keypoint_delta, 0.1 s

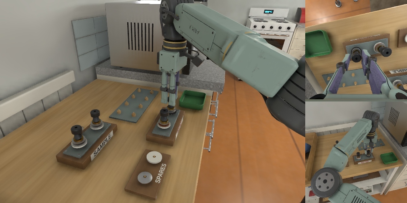R 61 277 548, 0 100 0, -50 0 -86, 32. Camera 369, 0 48 88, 100 -1 0

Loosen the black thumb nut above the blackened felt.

R500499500485500493515500506
